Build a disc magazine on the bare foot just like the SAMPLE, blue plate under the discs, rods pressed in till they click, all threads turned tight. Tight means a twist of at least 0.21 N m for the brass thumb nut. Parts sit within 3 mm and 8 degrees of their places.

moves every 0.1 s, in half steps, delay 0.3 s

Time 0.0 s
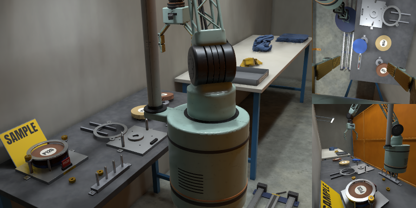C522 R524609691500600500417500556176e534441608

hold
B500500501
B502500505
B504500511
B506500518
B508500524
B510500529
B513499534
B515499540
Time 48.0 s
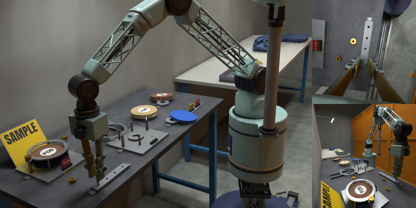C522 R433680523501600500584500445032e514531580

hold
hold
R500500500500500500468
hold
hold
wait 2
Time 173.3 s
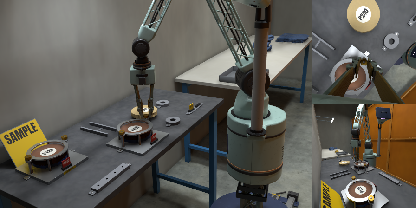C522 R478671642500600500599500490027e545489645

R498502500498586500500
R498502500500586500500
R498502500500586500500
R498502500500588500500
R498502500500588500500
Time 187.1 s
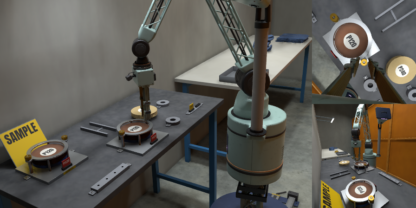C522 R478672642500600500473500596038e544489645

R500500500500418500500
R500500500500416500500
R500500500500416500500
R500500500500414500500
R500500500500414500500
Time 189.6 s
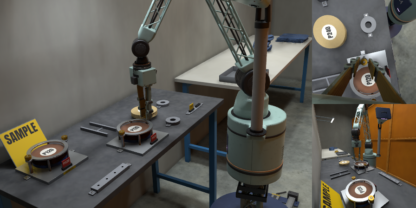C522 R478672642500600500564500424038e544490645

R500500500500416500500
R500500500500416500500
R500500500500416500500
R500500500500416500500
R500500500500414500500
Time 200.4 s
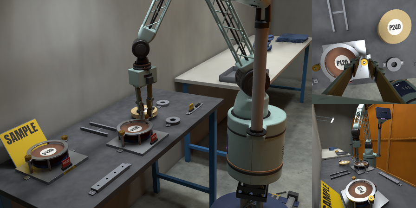C522 R478672642500600500570500572038e544490645

R500500500500464500500
hold
hold
hold
R500500500500500500474
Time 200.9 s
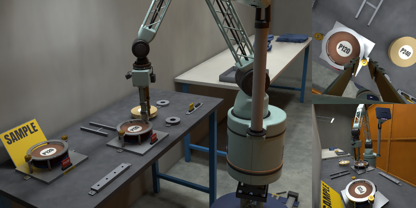C522 R478672642500600500518500598038e544490644

hold
hold
hold
hold
hold
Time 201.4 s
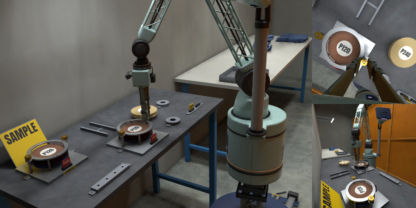C522 R478672642500600500518500598027e544490644

R500500500500514500500
R500500500500536500500
R500500500500558500500
R500500500500574500500
R500500500500582500500
R500500500500584500500
R500500500500584500500
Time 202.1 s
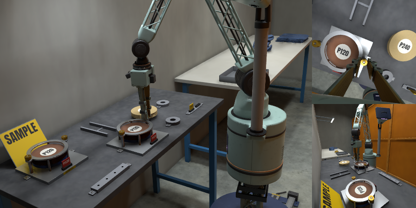C522 R478672642500600500540500592027e544490644

R500500500500586500500
R500500500500586500500
R500500500500586500500
R500500500500586500500
R500500500500586500500
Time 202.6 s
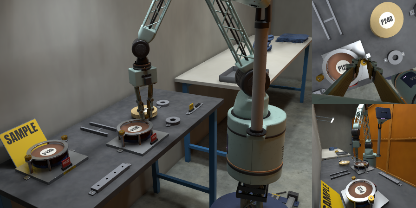C522 R478672642500600500592500540027e544490645

R500500500500586500500
R500500500500586500500
R500500500500584500500
R500500500500584500500
R500500500500586500500
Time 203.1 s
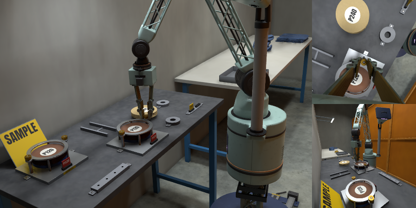C522 R478672642500600500593500464027e544490645

R500500500500586500500
R500500500500586500500
R500500500500584500500
R500500500500586500500
R500500500500586500500
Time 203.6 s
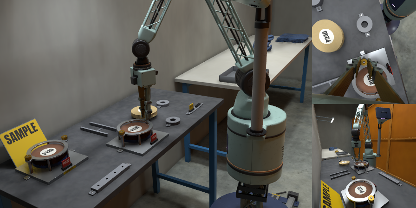C522 R478672642500600500542500409027e544490645

R500500500500586500500
R500500500500584500500
R500500500500584500500
R500500500500586500500
R500500500500586500500
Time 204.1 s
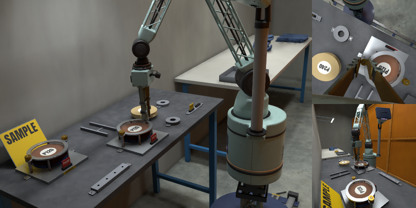C522 R478672642500600500467500406027e544490645

R500500500500586500500
R500500500500586500500
R500500500500584500500
R500500500500584500500
R500500500500586500500
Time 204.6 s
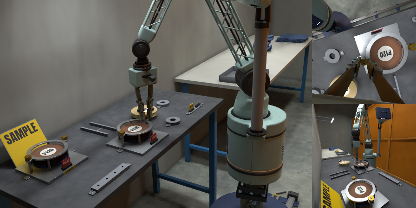C522 R478672642500600500411500455027e544490644

R500500500500586500500
R500500500500586500500
R500500500500586500500
R500500500500586500500
R500500500500586500500
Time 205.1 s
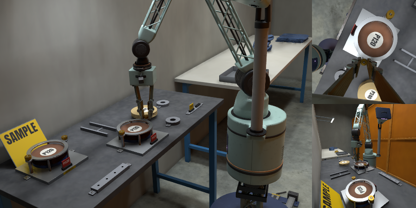C522 R478672642500600500405500530027e544490644

R500500500500580500500
R500500500500570500500
R500500500500550500500
R500500500500526500500
hold
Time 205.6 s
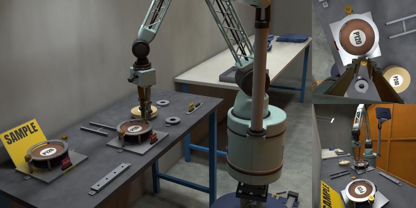C522 R478672642500600500452500588027e544490644

hold
R500500500500498500511
hold
hold
hold
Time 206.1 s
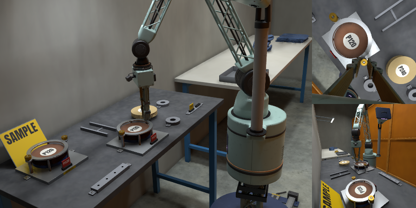C522 R478672642500600500474500596027e544490644

R500500500500498500500
R500500500498480500500
R500500500498456500500
R500500502500436500500
R500500500500422500500
